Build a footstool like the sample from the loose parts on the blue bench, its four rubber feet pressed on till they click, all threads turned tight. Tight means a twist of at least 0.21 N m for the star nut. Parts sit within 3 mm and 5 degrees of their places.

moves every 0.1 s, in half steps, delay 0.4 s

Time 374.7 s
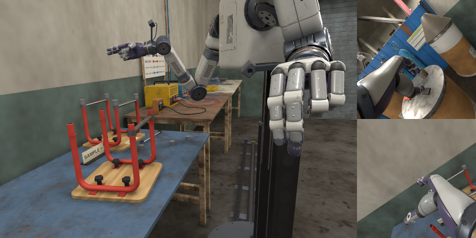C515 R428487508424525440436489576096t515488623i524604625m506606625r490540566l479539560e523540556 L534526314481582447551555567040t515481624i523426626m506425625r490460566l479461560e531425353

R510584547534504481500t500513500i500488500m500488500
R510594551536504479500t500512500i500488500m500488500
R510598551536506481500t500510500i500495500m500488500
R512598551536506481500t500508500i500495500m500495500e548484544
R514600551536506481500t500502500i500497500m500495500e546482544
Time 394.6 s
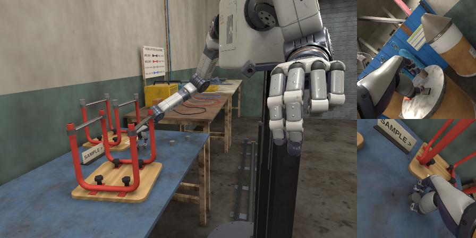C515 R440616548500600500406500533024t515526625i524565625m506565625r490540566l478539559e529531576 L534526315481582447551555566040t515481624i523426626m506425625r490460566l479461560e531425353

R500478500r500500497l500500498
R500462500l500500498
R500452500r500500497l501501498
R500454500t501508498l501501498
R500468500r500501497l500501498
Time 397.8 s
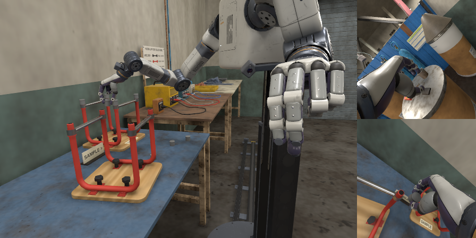C515 R414540502486599498404487524021t515529624i524565625m506566624r490543556l478542551e497524555 L534526315481582447551555566040t515481624i523426626m506425625r490460566l479461560e531425353

R500500502
hold
hold
R498510500
R498520500
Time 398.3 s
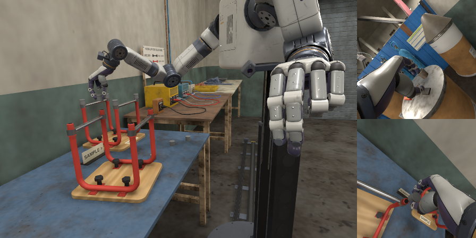C515 R409534495500600500403500524021t515529624i524565625m506566624r490543556l478542551e487518544 L534526315481582447551555566040t515481624i523426626m506425625r490460566l479461560e531425353

R500532500
R500536502
R500534502t500510497m499496499
R500528500
R500520500500504502500
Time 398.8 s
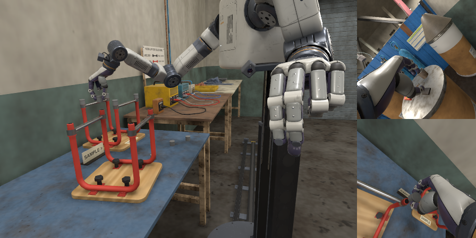C515 R409536495500600500403500524021t515529624i524565625m506566624r490543556l478542551e488519544 L534526314481582447551555566040t515481624i523426626m506425625r490460566l479461560e531425353

R500512500500512502500
R500506500498522500500
R500506498500530500500
R500506498500534500500
R500506498500534500500
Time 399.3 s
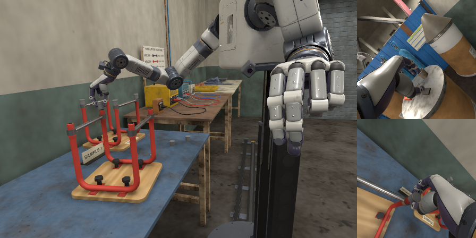C515 R409544495499600500403499524020t514530624i524565625m506566625r490543556l478542551e491522544 L534526315481582447551555566040t515481624i523426626m506425625r490460566l479461560e531425353

R500506500500534500500
R500508500500534500500e490494471
R500510500500530498500
R500510500502522498500
R500508500502512500500t504509498m500495498
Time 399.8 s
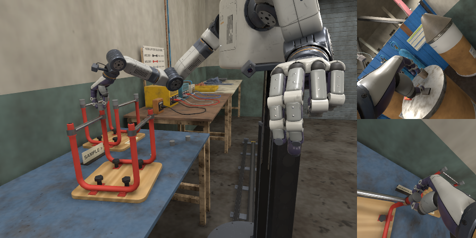C515 R409545495499600500412499548020t513530624i524565625m506566625r490543556l478542551e490522538 L534526315481582447551555566040t515481624i523426626m506425625r490460566l479461560e531425353

hold
hold
R500508498500486498500
R498508498500472498500
R498508500500464498500
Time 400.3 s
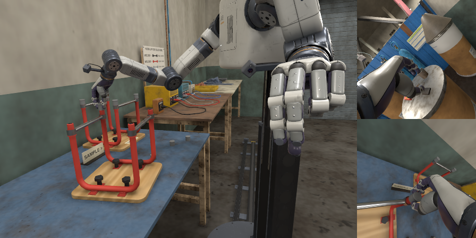C515 R409545495499600500425499566020t512530624i524564625m506566625r490543556l478542551e488521532 L534526314481582447551555566040t515481624i523426626m506425625r490460566l479461560e531425353

R500506500500464500500
R500506500500464500500
R500506500500464500500
R500506500500464500500
R502506500500466500500
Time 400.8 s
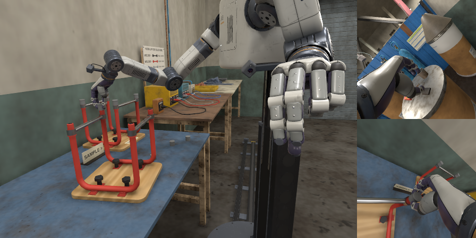C515 R409546495499600500416499555020t514530624i524564625m506566624r490543556l478542551e489522536 L534526315481582447551555566040t515481624i523426626m506425625r490460566l479461560e531425353

R502506500500478500500
Rt499509498
hold
R500504502500498498500
hold
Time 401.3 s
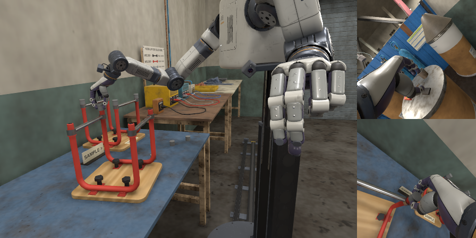C515 R409546495499600500404499528020t516530624i524565625m506565624r490543556l478542551e491522544 L534526314481582447551555566040t515481624i523426626m506425625r490460566l479461560e531425353

Rt500509498i500495499m501497499
R498502502500506500500t499507498i500496499m501498499
R498502500500520500500
R498502500500530500500t500509498
R500502498500534500500
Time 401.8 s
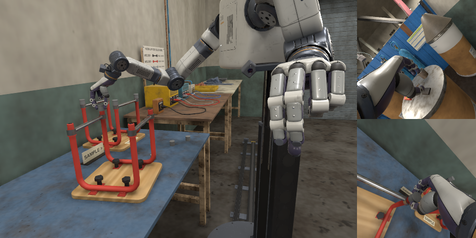C515 R409546495500600500403500523021t515529624i524565625m506565624r490543556l478542551e491522545 L534526314481582447551555567040t515481624i523426626m506425625r490460566l479461560e531425353

R500500500500534500500e490496473
R498500500500536500500t502509498m499496499
R498500502502536500500
R498500500502534500500t502510498i499496499
R500500500500526500500
